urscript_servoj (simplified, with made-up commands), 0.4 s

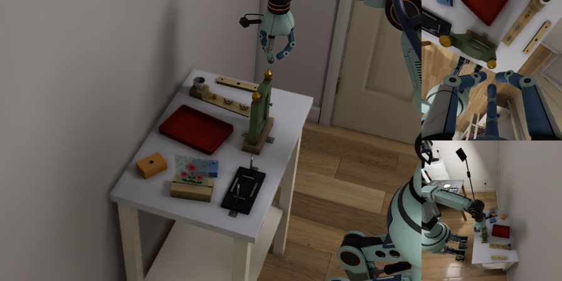R joints 13 8 84 3 77 76, 459 -96 259, 0 1 -100, 2 -100 -1, 18, tips 0 -19 144, 14 8 143, -14 8 143. Torso joints 164. Base. Camera 43 1356 1315, 28 -68 -68, -92 -39 1
servoj([0.2247, 0.1483, 1.4592, 0.0535, 1.3431, 1.3216])
rq_move(222)
set_thumb([0.000, -0.019, 0.144])
set_index([0.014, 0.008, 0.143])
set_middle([-0.014, 0.008, 0.143])
set_torso([0.164])
set_base([0.000, 0.000, 0.0000])

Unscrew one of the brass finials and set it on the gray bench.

servoj([0.2123, 0.1610, 1.4617, 0.0478, 1.3238, 2.1012])
rq_move(196)
set_thumb([0.000, -0.024, 0.147])
set_index([0.021, 0.012, 0.147])
set_middle([-0.021, 0.012, 0.147])
